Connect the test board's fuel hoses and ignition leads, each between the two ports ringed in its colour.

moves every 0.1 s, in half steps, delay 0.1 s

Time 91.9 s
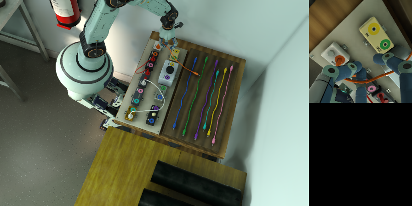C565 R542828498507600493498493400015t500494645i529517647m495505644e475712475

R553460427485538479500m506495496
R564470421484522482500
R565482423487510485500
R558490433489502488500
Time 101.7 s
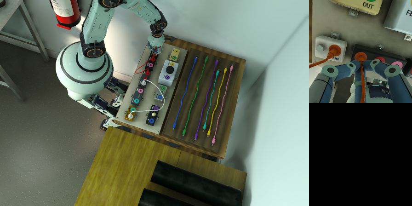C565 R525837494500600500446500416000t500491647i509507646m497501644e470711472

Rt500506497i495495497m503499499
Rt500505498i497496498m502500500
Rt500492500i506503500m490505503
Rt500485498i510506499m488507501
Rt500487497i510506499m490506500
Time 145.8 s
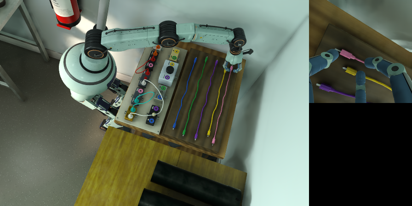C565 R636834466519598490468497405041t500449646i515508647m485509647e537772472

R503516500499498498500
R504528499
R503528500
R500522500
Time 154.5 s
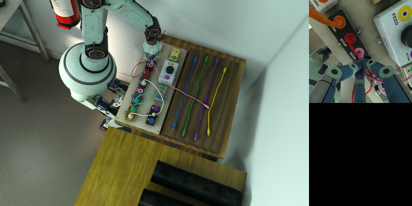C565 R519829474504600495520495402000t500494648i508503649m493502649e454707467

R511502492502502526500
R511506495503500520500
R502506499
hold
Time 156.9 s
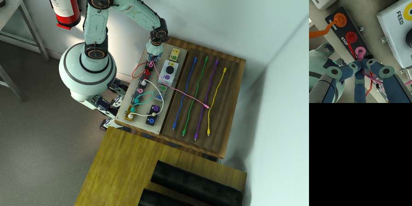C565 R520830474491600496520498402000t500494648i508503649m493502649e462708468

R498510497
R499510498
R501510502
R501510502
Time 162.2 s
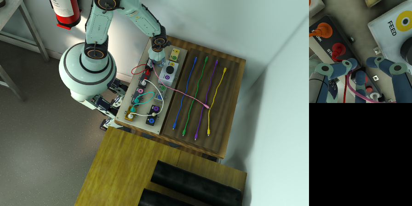C565 R525838472500600500520500402018t500486647i518511647m487508646e469709468

Rt500509497i505503500m507496497
Ri506504501m507496497
Ri507504501m506496497
Rm506495497
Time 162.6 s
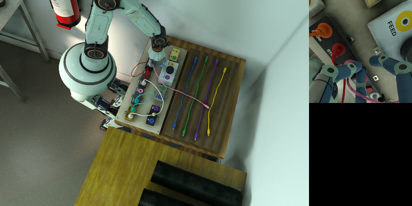C565 R525838472500600500520500402011t500494645i524514646m494505643e469709468

Ri504502500
hold
hold
R507478490498506497500
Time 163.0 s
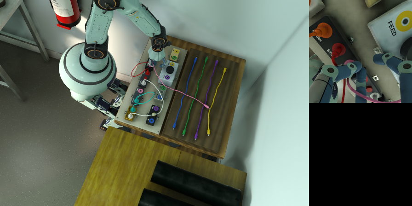C565 R525838472500600500520500402015t500494645i529517647m495504644e469709468

R517458475495516496500
R518452464491532492500
R521456457489546488500
R522458449487552485500
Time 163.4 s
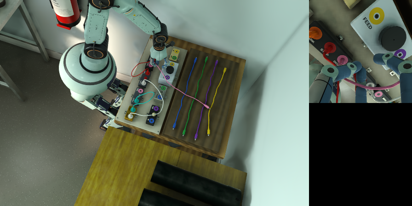C565 R529830466504600495503495400015t500494645i529517647m495504644e464708468

R526462441487552482500
R538466430487546482500
R550472419489536485500
R559482412492522489500m506495496
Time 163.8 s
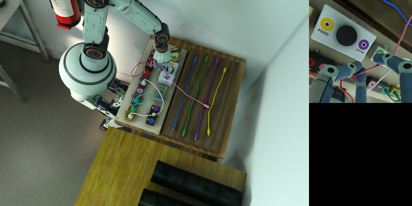C565 R536822452513598483466488407015t500494645i529517647m495504644e459707468

R562490412491508492500
R564492411491502494500
R563494414492500496500
R565494413494500495500
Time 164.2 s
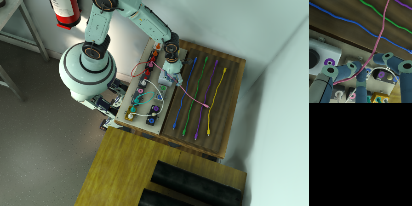C565 R550819433516596478459486410015t500493645i529517647m497504643e469709467

R562494415492500493500
R558496420
R552496429492500496500
R544498438492500496500
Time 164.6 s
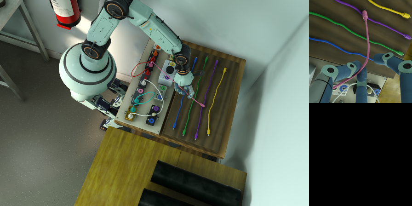C565 R563818415519595474459484410014t500493645i529517647m498504642e481714461

R535498450494500495500
R533500454492500493500
R534500455490500493500
R536502454486500491500
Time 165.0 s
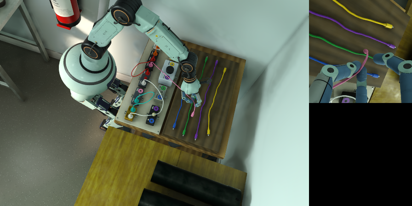C565 R572818404523592469458481411014t500493645i529517647m498503642e488717457

R534504455482500486500
R528504460478500484500
R522506466478500484500
R518504477482500486500
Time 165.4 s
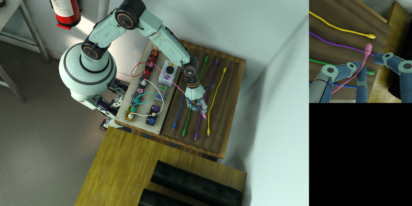C565 R579819394531585457456473415014t500493645i529517647m499503642e492720455

R512502486487500489500
R507502492492500496500
R502502496496500498500
hold
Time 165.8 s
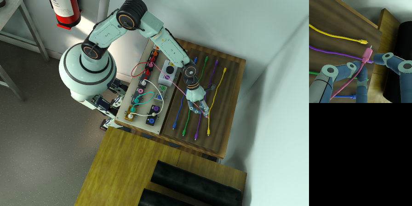C565 R581819392536579451454469417014t500493645i529517647m499504642e493721454

hold
hold
hold
hold
R496500505t500497501i496498500m492501505
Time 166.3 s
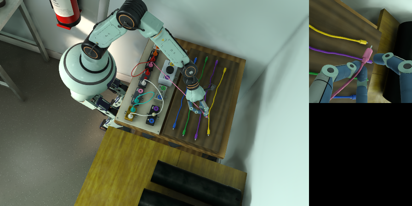C565 R581819391537579450454469417014t500493645i529517647m499504642e493721454

R493500510
R491500511i496498500
R493500510i496497500
R495500506i496497500
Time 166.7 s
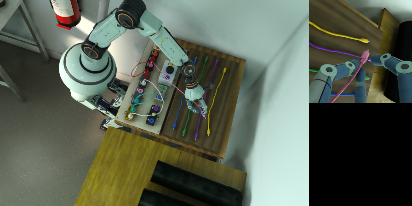C565 R580819393537579450454469417016t500490646i526515647m492504646e492720455

R496500505i496498500
Ri496498500
Ri496498500
Ri496498500
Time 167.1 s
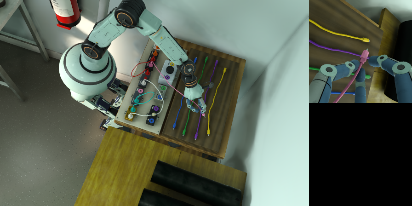C565 R579819394537579450454469417013t500490646i521512647m492504646e492719456

Ri496498500
Ri496497500
Ri496497500
Ri495497500
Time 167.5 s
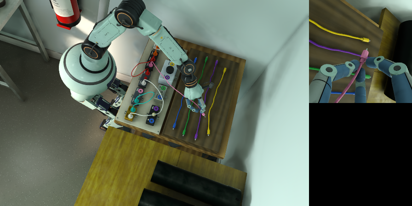C565 R579819394537579450454469417009t500490646i516509647m492504646e492719456

Ri495498500
Rt500504500i495498500m504498500
Ri495497499
Rt500499500i499499499m505498500
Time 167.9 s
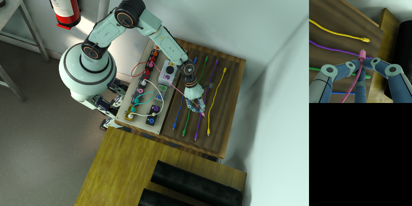C565 R579819394537579450454469417004t500491647i512507647m493504647e492719456

Rm505497499
Rm506496499
Rt500505498i496497498m504498497
Rt500509496i492495496m507496494
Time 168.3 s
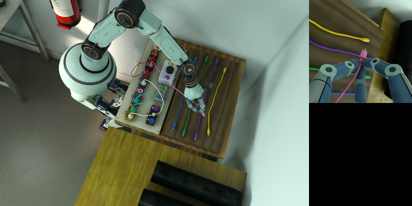C565 R579819394537579450454469417003t500489647i511506646m496502648e492719456

Rt500511495i488493494m510494492
hold
hold
Rt500508496i492494495m508494494
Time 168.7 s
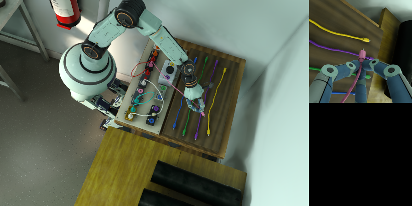C565 R579819394537579450454469417000t500491646i509506646m497503646e492719456

Rt500505498i495496497m505496497
Rt500504498i496497498m504497497
R494498502504502502500
R471490514515508504500t500505498
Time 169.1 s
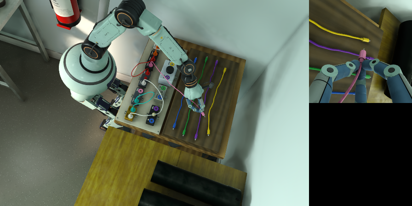C565 R579819394537579451454469417001t500491647i509506646m496503646e492719456

R445480526526516505500
R418470540540524510500
R403470551549530513500t500506497i494496497m506496496
R398476557550532518500t500507497i493495496m507495496
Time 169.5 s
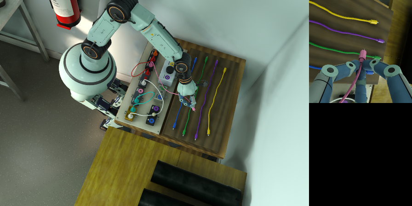C565 R565815401526590465443485419001t500491647i509506646m496503646e484715458

R395482557550534521500t500508496i492494495m508494495
R393490556549536526500t500509496i491494495m509494494
R391496555546536529500t500509495i490493494m510493493
R393502554541536529500
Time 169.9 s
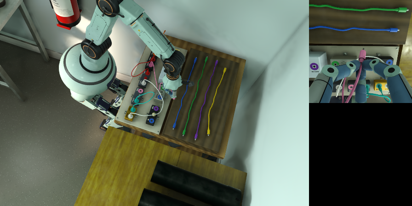C565 R541812414505600495425501434000t500492647i509506646m497503646e474711462

R391510555538534529500t500509495m510493493
R393520554529526526500
R397532553521518522500
R413544544511510512500
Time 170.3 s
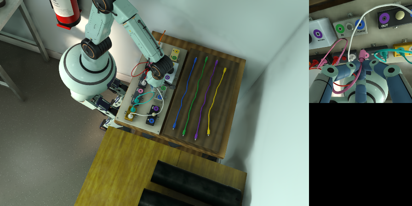C565 R518815426489597520412500452000t500492646i509506646m497503646e470710464

R435550533
R458550521
R478546511
R492536503t500506497i494495496m507495496
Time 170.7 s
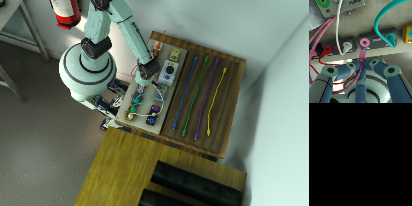C565 R505825433486596523411498455000t500492646i509506646m497503646e467709466

R498526501t500504498i496497498m504497497
R500516500
R500508500
R500502500
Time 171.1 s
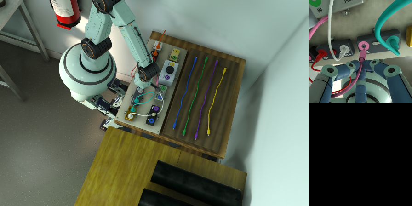C565 R505830433486596523411498455001t500491647i509507646m496503646e470710464

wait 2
R504502499
R508504497
R504506499
R498510504
